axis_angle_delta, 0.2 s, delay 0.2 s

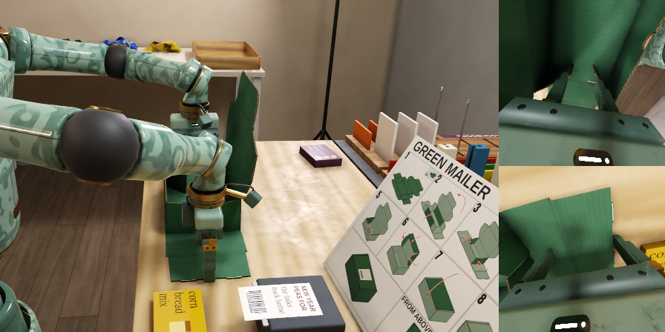R 518 -199 14, 0 2 -100, -8 -100 -2, 110. L 543 111 79, 2 0 -100, -100 9 -2, 50. Base. Camera 378 -988 542, 24 89 -39, 97 -25 4

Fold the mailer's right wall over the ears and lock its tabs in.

right position: 0.2 0.5 0.2; rotation: 1.00 -0.04 -0.05 1.0
left position: 0.2 0.1 -1.4; rotation: 0.45 -0.60 0.66 0.4; gripper: 5.0
base: 0.0 0.0 0.0
